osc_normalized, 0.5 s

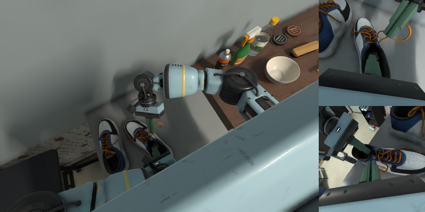R 459 -24 123, -61 41 -68, 74 61 -29, 3. L 392 15 87, 68 -12 -73, -15 -99 2, 0. Base. Camera 307 -37 744, 33 -11 -94, -59 -80 -11

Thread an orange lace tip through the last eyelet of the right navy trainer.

[-0.020, 0.016, -0.035, 0.031, -0.004, -0.020, 0.89, 0.000, 0.000, 0.000, 0.000, 0.000, 0.000, 0.99, 0.000, 0.000, 0.000]
